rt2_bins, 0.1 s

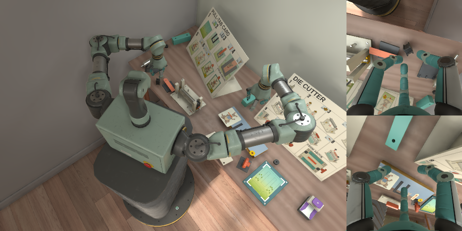R 497 -367 130, 0 0 -100, -51 -86 0, 66, tips 0 -41 146, 36 21 147, -35 20 147. L 473 193 91, 0 0 -100, -30 95 0, 27, tips 0 39 147, 10 -6 147, -11 -7 147. Base. Camera -246 -273 1110, 43 23 -87, 45 -89 -1

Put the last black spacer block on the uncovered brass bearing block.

0 128 128 128 128 128 128 136 128 128 128 128 128 128 128 128 128 128 127 121 128 128 128 208 128 128 128 128 128 128 128 128 128 128 128 128
